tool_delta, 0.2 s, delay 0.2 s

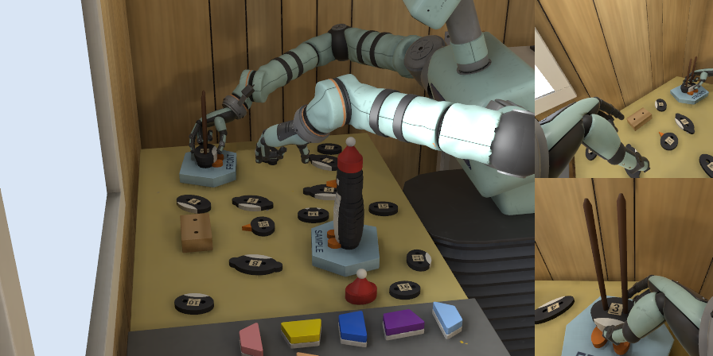R -161 749 1636, -10 67 -73, -99 0 13, 32, tips 14 9 105, 13 71 105, 5 38 52. L 11 583 1228, 3 86 50, 100 0 -5, 47, tips 13 1 105, 13 -80 106, 5 -37 62. Base. Camera 805, -1 45 89, 100 2 0

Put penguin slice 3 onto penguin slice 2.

R498500489500500500507t500494500i500505500m500500501 L500500500500500500499t500499500i500501500m500500500 B500500500
